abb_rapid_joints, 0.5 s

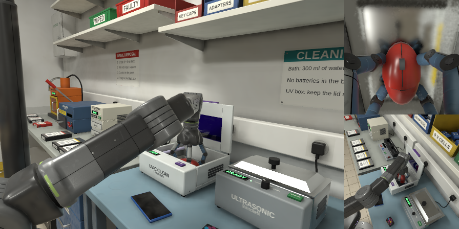R joints -34 64 66 52 127 -84 -100, 334 571 44, -2 8 -100, 100 0 -2, 69, tips 0 -42 146, 41 0 146, 1 42 146, -42 -1 146. Camera 317 -290 385, -6 98 -17, 100 7 2
MoveAbsJ [-34.4,64.1,65.6,52.0,127.1,-84.4,-99.7], vmax, fine, tool0;
g_MoveTo 68.6;
Set_thumb [0.0,-42.2,146.0];
Set_index [41.0,0.0,145.8];
Set_middle [1.4,42.5,146.1];
Set_ring [-41.8,-0.8,146.0];

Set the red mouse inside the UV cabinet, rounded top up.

MoveAbsJ [-34.2,64.4,65.5,52.6,127.0,-83.8,-99.5], vmax, fine, tool0;
g_MoveTo 53.4;
Set_thumb [0.0,-35.2,145.0];
Set_index [31.0,-3.0,143.7];
Set_middle [-1.6,31.5,144.1];
Set_ring [-31.8,2.2,144.0];
